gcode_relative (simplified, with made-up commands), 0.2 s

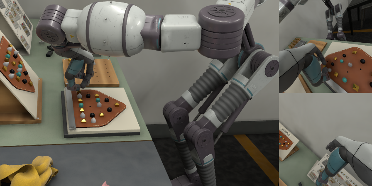R 773 -186 1200, 0 0 -100, 100 0 0, 119, tips 21 -14 152, 30 130 154, 6 130 155. L 704 245 825, 4 3 -100, 74 67 5, 3, tips 24 -40 133, 28 -70 134, 9 -56 79. Camera 1036 1355 1357, -40 -81 -42, -91 41 8

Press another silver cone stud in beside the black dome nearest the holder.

T1 G91 G1 X0.0 Y-0.1 Z0.0
T2 G91 G1 X-16.6 Y-33.6 Z8.7 A0.0 B0.0 C0.0 S7.4
T2 M100 (thumb) 0.0 0.9 0.0
T2 M100 (index) -0.9 -3.1 0.7
T2 M100 (middle) 0.0 1.7 6.9
